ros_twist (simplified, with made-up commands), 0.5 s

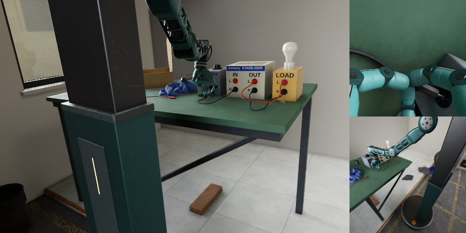R 595 206 16, 41 5 -91, 90 11 41, 2, tips 0 -7 134, 8 5 140, -9 5 140. Base. Camera -435 -523 305, 70 65 -30, 66 -74 -8

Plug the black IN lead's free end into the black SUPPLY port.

twist: {linear: {x: -0.001, y: -0.001, z: 0.037}, angular: {x: 0.00, y: 0.01, z: -0.02}}
gripper: {position: 0.000}
thumb: {thumb_x: 0.000, thumb_y: 0.000, thumb_z: 0.000}
index: {index_x: 0.000, index_y: 0.000, index_z: 0.000}
middle: {middle_x: 0.000, middle_y: 0.000, middle_z: 0.000}
cmd_vel: {linear: {x: 0.000, y: 0.000}, angular: {z: 0.000}}
